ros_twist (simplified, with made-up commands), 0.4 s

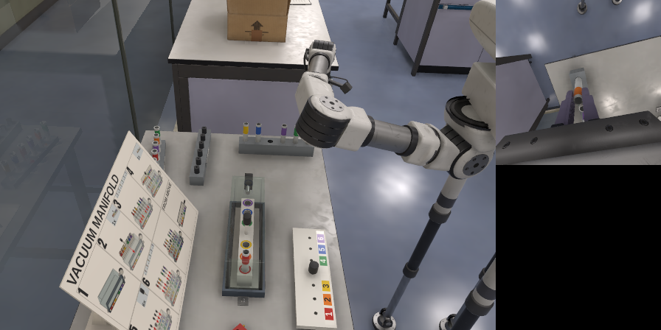R 543 -298 123, 0 0 -100, 0 100 0, 15. Base. Camera 724 775 827, 1 -77 -64, -100 -3 3

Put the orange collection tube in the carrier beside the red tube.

twist: {linear: {x: 0.040, y: 0.098, z: 0.180}, angular: {x: 0.00, y: 0.00, z: 0.00}}
gripper: {position: 0.000}
cmd_vel: {linear: {x: 0.000, y: 0.000}, angular: {z: 0.000}}
